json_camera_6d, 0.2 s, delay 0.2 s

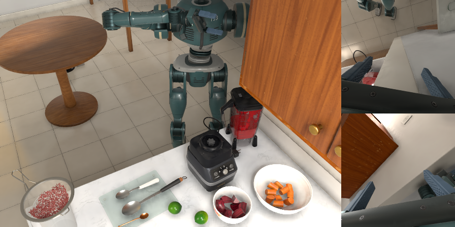R 194 -376 1394, 83 31 -46, 36 34 87, 110. L 438 -301 1578, 3 74 67, 100 -1 -3, 110. Base. Camera 1165, -3 -74 -67
{"right": {"position": [0.194, -0.376, 1.394], "rotation": [-0.428, 0.886, -0.175, 0.356, 0.344, 0.869], "gripper": 0.110}, "left": {"position": [0.438, -0.301, 1.578], "rotation": [0.011, -0.667, 0.745, 1.000, -0.012, -0.026], "gripper": 0.110}, "base": [0.000, 0.000, 0.000]}

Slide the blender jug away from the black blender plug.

{"right": {"position": [0.134, -0.273, 1.417], "rotation": [-0.399, 0.656, 0.640, 0.723, -0.204, 0.660], "gripper": 0.110}, "left": {"position": [0.438, -0.301, 1.578], "rotation": [0.011, -0.667, 0.745, 1.000, -0.012, -0.026], "gripper": 0.110}, "base": [0.000, 0.000, 0.000]}
